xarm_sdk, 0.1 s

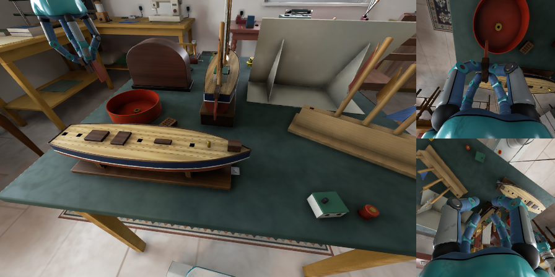R 378 -111 404, 0 1 -100, 18 98 1, 34, tips 0 -24 123, 23 0 123, 0 23 123, -23 0 123. L 487 386 200, 0 0 -100, 84 -54 0, 13, tips 0 12 121, 14 0 122, 0 -15 122, -14 0 121. Base. Head 12 44. Camera 157 17 316, 70 15 -70, 21 -98 0
right.set_servo_cartesian([378.2, -110.7, 404.5, 179.7, 0.1, 169.6])
right.set_gripper_position(227)
right.move_thumb(0.0, -23.8, 123.2)
right.move_index(23.3, 0.0, 123.1)
right.move_middle(0.0, 23.4, 123.1)
right.move_ring(-23.4, 0.0, 123.1)
left.set_servo_cartesian([487.1, 386.3, 199.7, -179.9, -0.2, 57.6])
left.set_gripper_position(91)
left.move_thumb(0.0, 12.2, 120.9)
left.move_index(14.3, 0.0, 121.5)
left.move_middle(0.0, -14.6, 121.6)
left.move_ring(-13.7, 0.0, 121.3)
base.move(0.0, 0.0, 0.0)
head.move(12.0, 44.0)

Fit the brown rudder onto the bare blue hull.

right.set_servo_cartesian([376.2, -115.4, 395.1, 179.7, 0.1, 168.6])
right.set_gripper_position(230)
right.move_thumb(0.0, -23.1, 122.6)
right.move_index(23.2, 0.0, 122.7)
right.move_middle(0.0, 23.2, 122.7)
right.move_ring(-23.2, 0.0, 122.7)
left.set_servo_cartesian([483.8, 386.4, 200.3, -179.9, -0.2, 59.6])
left.set_gripper_position(0)
left.move_thumb(1.0, -12.0, 103.6)
left.move_index(-23.6, -1.0, 83.6)
left.move_middle(2.0, 24.3, 81.6)
left.move_ring(21.3, -1.0, 91.3)
base.move(-0.2, 0.0, 0.0)
